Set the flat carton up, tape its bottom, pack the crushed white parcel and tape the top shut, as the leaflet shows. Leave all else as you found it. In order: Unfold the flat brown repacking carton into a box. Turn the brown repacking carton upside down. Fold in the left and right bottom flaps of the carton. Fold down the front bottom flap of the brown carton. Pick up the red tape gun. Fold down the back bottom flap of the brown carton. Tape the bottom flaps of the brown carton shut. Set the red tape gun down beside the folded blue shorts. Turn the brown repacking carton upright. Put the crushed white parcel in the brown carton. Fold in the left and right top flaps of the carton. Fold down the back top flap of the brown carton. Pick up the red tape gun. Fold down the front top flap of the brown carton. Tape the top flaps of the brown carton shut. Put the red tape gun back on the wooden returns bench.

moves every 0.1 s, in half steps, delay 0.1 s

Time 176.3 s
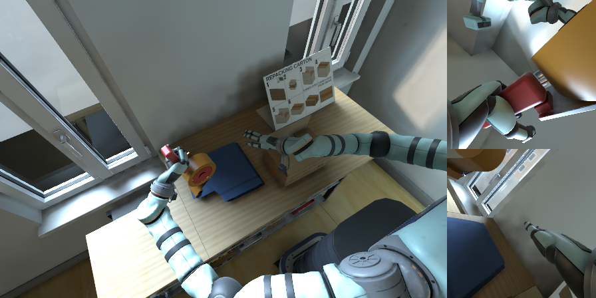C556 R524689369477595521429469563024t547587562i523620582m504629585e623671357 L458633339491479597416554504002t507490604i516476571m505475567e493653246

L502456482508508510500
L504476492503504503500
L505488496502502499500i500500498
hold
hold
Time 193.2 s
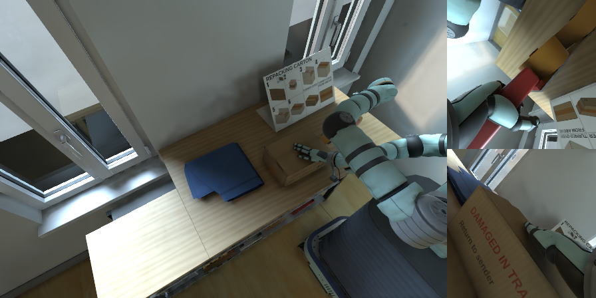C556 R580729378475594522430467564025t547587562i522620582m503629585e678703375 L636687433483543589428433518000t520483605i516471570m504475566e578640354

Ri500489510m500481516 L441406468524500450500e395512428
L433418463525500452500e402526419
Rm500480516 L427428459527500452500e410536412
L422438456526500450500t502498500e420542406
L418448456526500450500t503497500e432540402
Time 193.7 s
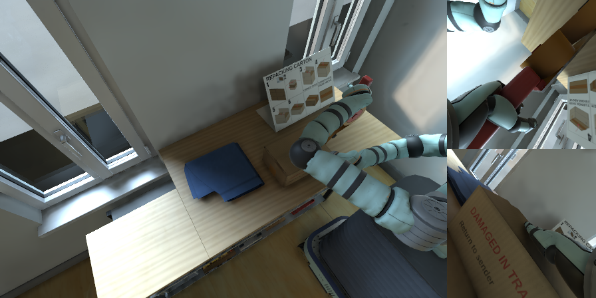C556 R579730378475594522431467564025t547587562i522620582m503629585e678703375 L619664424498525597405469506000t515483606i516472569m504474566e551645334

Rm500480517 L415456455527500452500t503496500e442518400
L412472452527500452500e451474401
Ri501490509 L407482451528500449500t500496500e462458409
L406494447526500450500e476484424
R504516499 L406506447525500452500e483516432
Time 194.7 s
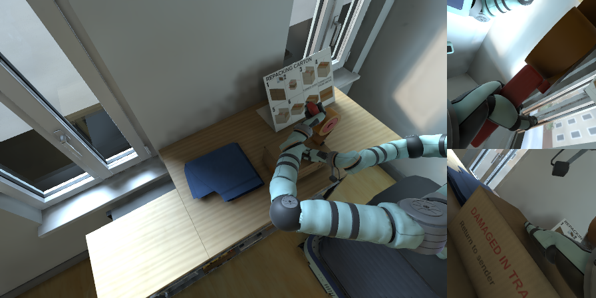C556 R579729378475594522431467564025t547587562i522620582m503629585e678703375 L573661400501488599408538506000t517480606i516473568m504474566e532648293

Ri502491509m501479517 L493512494484500525500
L499506498484498527500t500498500
L497504497486498525500t498497500
L487504494489500517500
L477502489493500511500t496496500
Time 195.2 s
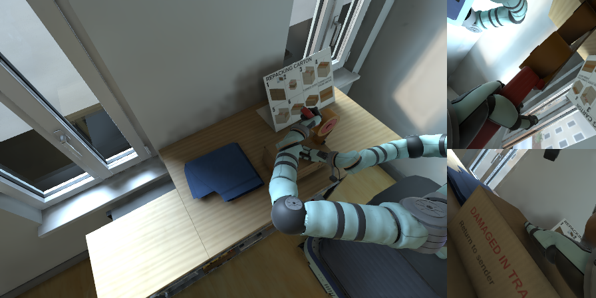C556 R580729378475594522431467564025t547587562i523620582m504629585e678703375 L570664399502500600402520501000t518480606i516472569m504475566e532641289

R504512499 L471500485498500505500t495496500
R504508499 L468500482
R502500499 L473500484
R503490497 L483500489
R507480491493500492500i500492507 L492500495
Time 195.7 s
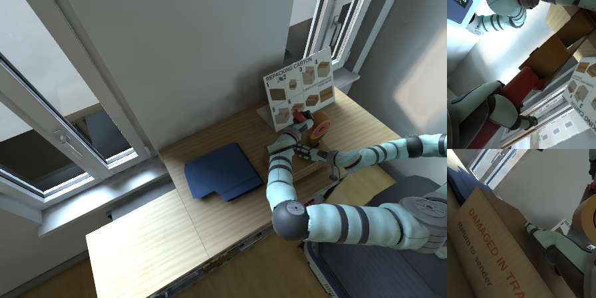C556 R579728378476595521430468564022t547587562i523617585m504626589e678703375 L563665395502502600402519501000t517480606i516472570m504475566e532638285

R513474483493500492500i500496503m500482513
R522474468493500492500i499499500m500484511e497500492
R532478454493500492500i499506495m500490507e499498498
R537490446493500492500i499507493m500496503e500502496
R536502448493500492500i500507493m500501499e502504495
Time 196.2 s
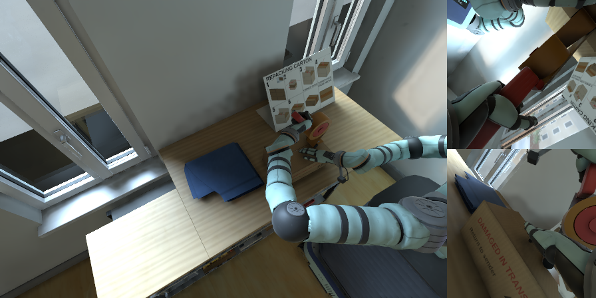C556 R585722370481597517429475566013t547587562i523615587m504610601e677703374 L562665395502502600402519501000t517480606i516472570m504475566e532638284

R527516462495500491500m501502499e504506494
R517528477m501502499e506508493
R508534488497500497500t499501500i500501499m501499501
R503536497m502496504
R501532502m503495505
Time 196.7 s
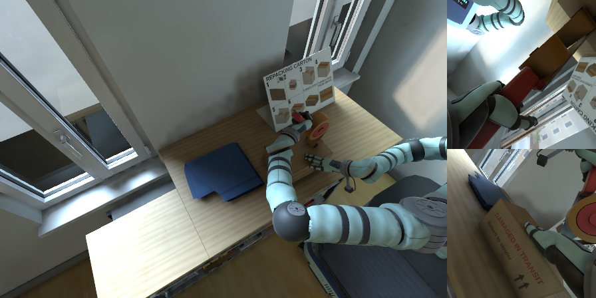C556 R590727362483597515429478566025t547587562i523620581m502629586e679705372 L562665395502502600402519501000t517480606i516472570m504475566e532638284

R500526504t500500501m504494506
R498520505i500498502
Rt501500500i499496505m504491510
R498514505t499500500m504490511
Rt501500500i499495507m504489512
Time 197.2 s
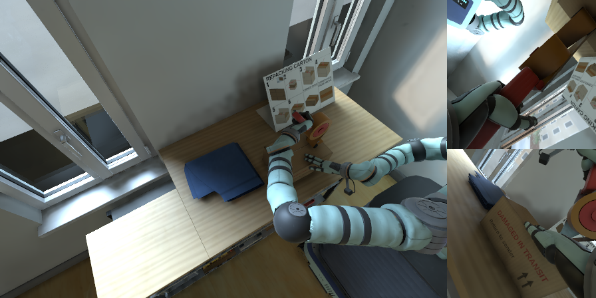C556 R590729362482597517429475566029t547587563i523624576m502634579e680706373 L562665394501502600402519501000t516480606i516472570m504475566e532638285

Ri499494508m504488513
R499506503m504488514
R499496503i499493508m504487514
R498484505t499500500i499493508m504487514
R495474508i499494507m505487513
R488470519497498497500m504487512e483482513
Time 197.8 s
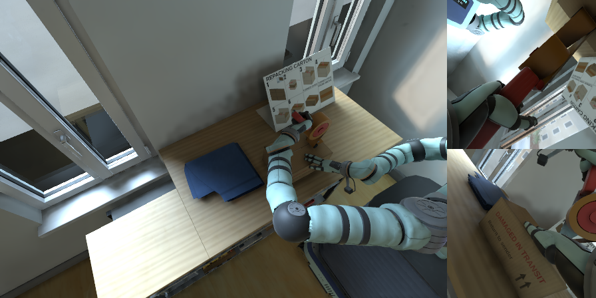C556 R590727363483597516429477566025t547587563i523620582m503629585e680706372 L562665395502502600402519501000t516480606i516472570m504475566e532638285

R480474533500498500500i500501499m503490509e484474525
R471486549503500503500i500503496m501493505e485470529
R466500553505500507500i500504496m498505496e487470528
R470514547505500507500m497510492e492476524
R481522535504500505500m497511491 L506498500501500502500
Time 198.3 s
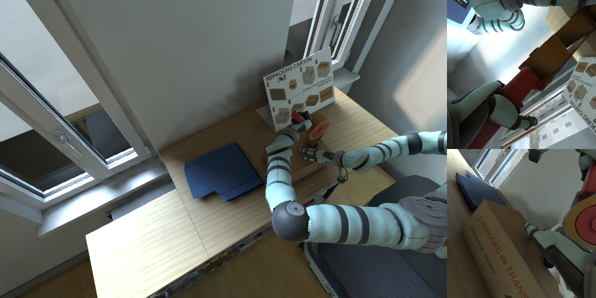C556 R583723373481597517429475566018t546587563i522619583m507616597e676700378 L561665395502502600402519501000t516480606i516472570m504475566e532638284

R490526519i500501499m498508492 L510496503502500499500
R496526508i501500500 L520490508504500499500
R501524502 L540480517507500495500e500508523
R503518501i500497503 L560470531508500493500e501516536
R503514501i500497503m500497503 L582460544506500498500t504496500e502516546
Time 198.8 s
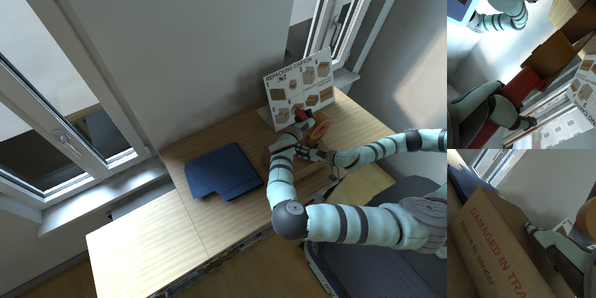C556 R579730378478596520430471565028t546587563i522623579m504632581e676698380 L566663397501499600403522502000t515480606i516472569m504474566e532639287

L595454550500500506500t507496500m499499494e505508554
Rt501500500m499494508 L602450550492502520500t509497500e511486564
R503508501i500496504m499493509 L600450546484502532500i500500498e514470567
Rt499500500e496500501 L598450545478500540500t504497500e525442574
R503508501496500495500t499500500i501496505m499492510 L596458546475500543500t499497500
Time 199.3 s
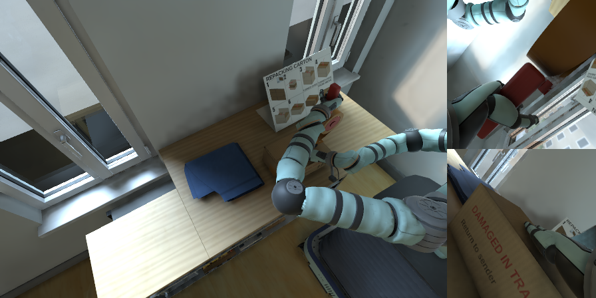C556 R579731378477595521430469565029t547587562i522624576m504633580e676699380 L590652410502502600400510502000t520480606i516473568m503473567e534639302

Ri500495507m499491511 L598472547474502544500
Rt499500500i500495507m499491511 L603498547473500542500e573408594
Rt502500500m499492510 L606518550475500541500e582446600
Ri500494508m499491510 L608540550476500539500e598456603
Ri500493509m499491511 L603556549478500538500e613462597
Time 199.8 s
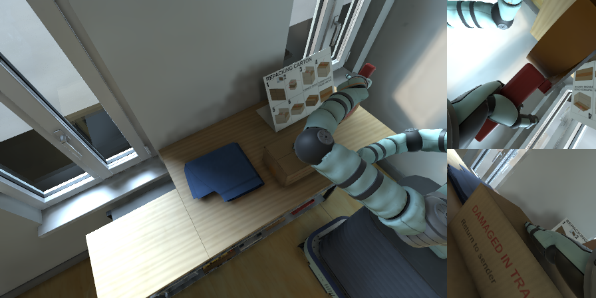C556 R579731378477595521430469564029t546587562i523624577m504633580e676698380 L616651423498523597405470505000t519480606i516473568m503473567e551618327

Rt499500500i500492509m499490512 L598572547478500540500e621480592
Rm499489512 L587584540477500541500e624498582
Ri500492509m499487514 L576596534477500541500e624516571
Ri500491509m498487514 L564608528477500541500t496497500e621538562
Ri500490510m498486514 L553612521477500541500t493495500
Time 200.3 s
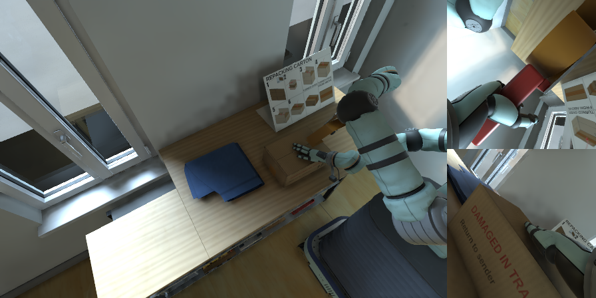C556 R579730378476595521430468564027t546587562i523623579m504632582e676698380 L640673436486539591422440514000t520479606i516472569m503474566e582616350

Ri499490510 L542604514480500537500t491495499
Ri499490510m498485514 L531588510483500530500t493494499
L521562505487500522500t497495499
Ri499490510m498485514 L513538501490500514500t503496500
L506516498
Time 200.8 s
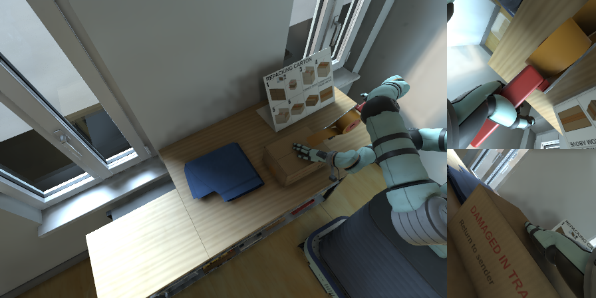C556 R579730378476595522430468564026t546587562i523622580m504631583e676698380 L650699441473547584442422525000t513477606i516471570m503474566e606633359

Ri499490511
Ri499489511m497485514 L499496496499500503500
Rm497484515
hold
Ri499489511 L499496498e490522502
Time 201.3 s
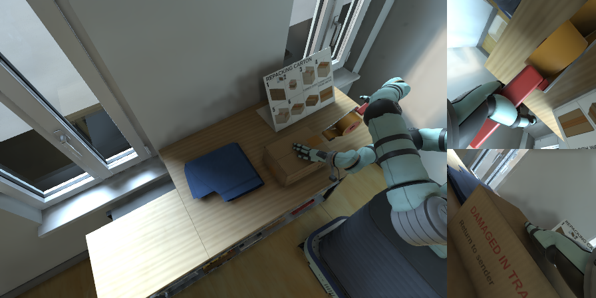C556 R579730378476595522430468564026t546587562i523621580m504630583e676698380 L651702441472547584445421526000t516478607i516471570m503474566e609635360

Rm498484515 Le480544503
Rm498483516 Le477554500
Le482556498
Rm498482516 Le488558496
Ri499489510 L496506495500498504500
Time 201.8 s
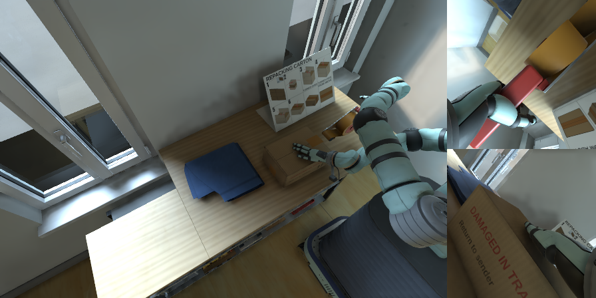C556 R579730378476595522430468564026t546587562i523621581m504630584e676698380 L650702441472548583445421527000t516478607i516471570m503474566e604646360

L491518493498498507500
L481526488498500511500
Rm497481516 L472534483497498516500
Ri498489510 L468536482494498519500
L470532483490498525500
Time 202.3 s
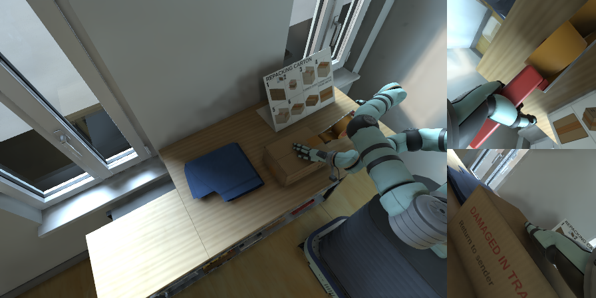C556 R579730378476595522430467564025t546587562i523620581m504630585e676698380 L646708439468545583450417526000t516478607i516471570m503474566e602652359

Rm498481516 L478524487485498529500
L488518490483498530500t501496500
Rm498481516 L493510494486498525500
Ri499490510 L493502494490498519500t497495499
L493498494494500513500t492494499
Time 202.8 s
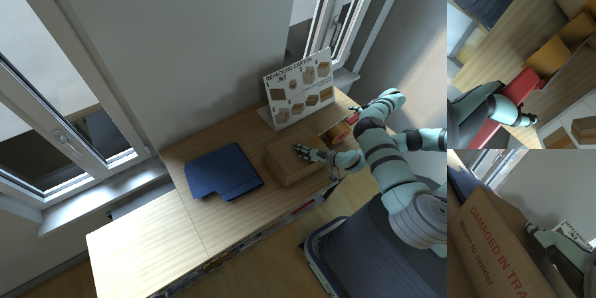C556 R579729378476595522430467563025t546587562i523620582m504629585e676698380 L642716436457545578468411533000t520479607i517470571m503474566e609655359

Lt489494499i499503494
Rm497480517 Lt486495499
hold
Ri498490509
hold
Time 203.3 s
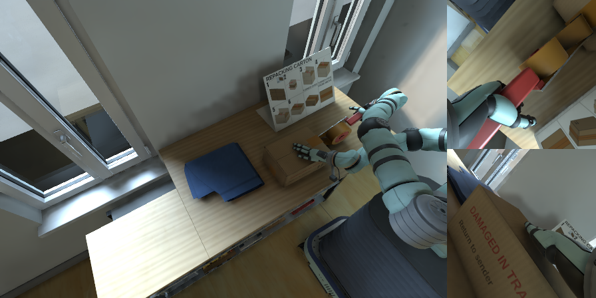C556 R579729378476595522430467563025t546587562i523620582m504629585e676698380 L642716436454544577471411534000t514480607i517470572m503474566e612655359

L494494496497502503500
L494492496498502501500
L494488496498502501500
Rm497479517 L494480496498502501500
L496472495
L497468497
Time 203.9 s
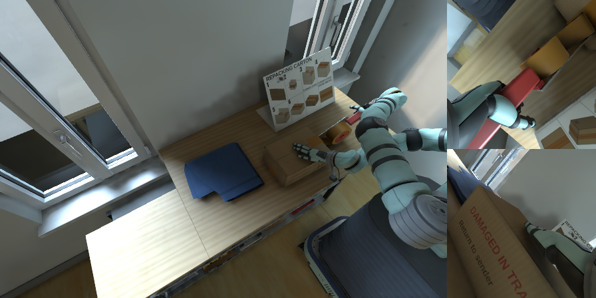C556 R579729378476595522430467563025t546587562i522620582m504629585e676698380 L641714436455545577468411533000t512480607i517470572m503474566e609654359

L495466498496502506500
L492462496498502505500
L492458495499502503500
Rm497479517 L486454492502502493500
L479446489507502485500e436462494
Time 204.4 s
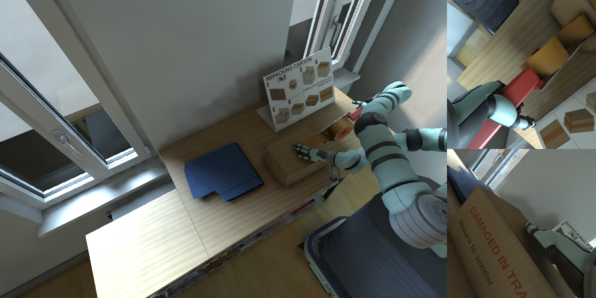C556 R579729378476594522430467563025t546587562i522620582m504629585e676698380 L641706436456544578468411532000t512480607i517470572m503474566e606649360

Ri498491509 L470440483513500476500
L463434480517500466500
L455432476520502461500
Ri499491509m497478518 L447430473522502460500
L441434468521500458500
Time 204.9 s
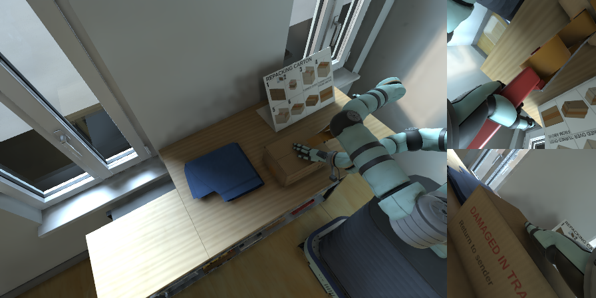C556 R579729378476594522430467563025t546587562i522620582m503629585e676698380 L634690432469543585443420519000t511480607i517470572m503474567e581642355

Rm498478518 L436436466521500458500
R504516499 L434442465521502458500
L434450465521502458500
Ri500491508 L431456464523500458500
L433460463523500458500t506495500
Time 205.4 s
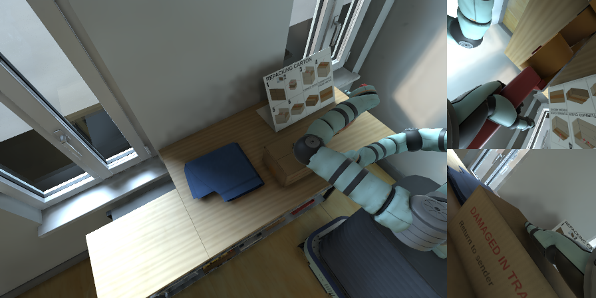C556 R579729378476594522430467564025t546587562i522620582m503629585e676698380 L618675424484533593415448504000t510480607i516470572m503474567e553648336

Rm499478518 L439466467522500462500t510496500
L447472473520500467500t513496500
L462476478514502474500t509496500
Rm499477518 L475482486511502483500t503497500
L489490493505500492500t495497500i500502496
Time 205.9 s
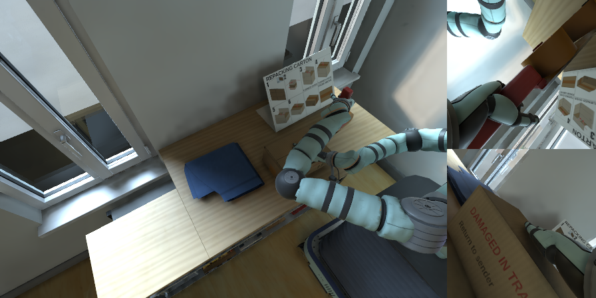C556 R579729378476594522430467564025t546587562i522620582m503629585e676698380 L602667416493520598402480497000t521480607i516471570m503474567e540656316

hold
L502496499
Ri501491509 L502496499499500498500
Rm499477518
hold
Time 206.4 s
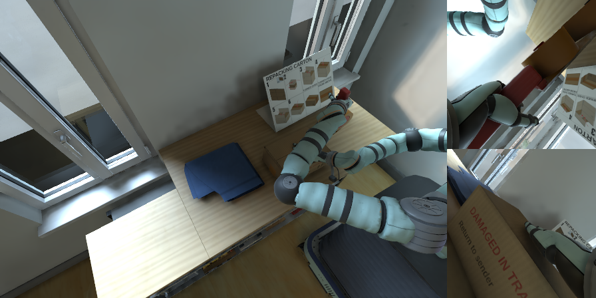C556 R579729378476594522430467564025t546587562i522620582m503629585e676698380 L601666415494517598401484497000t518481607i516471570m503474567e539657313

Ri501492508m500477518 L497496497501500497500
L491494493502500493500
L480492486504500488500
Ri500492508 L469490479508500482500
L454490474511500477500
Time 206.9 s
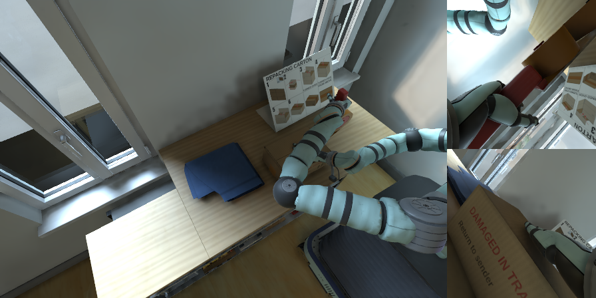C556 R579729378476594522430467564025t546587562i523620582m504629585e676698380 L598665414495515599401490496000t518481607i516471570m503474567e537657310

L437490468514500474500e478406446
Rm499477518 L424492462512498474500e486412445
L424496456509500478500e493444445
Ri500493507e496500500 L427500459507500485500e495466453
L436506464503500490500e498480465
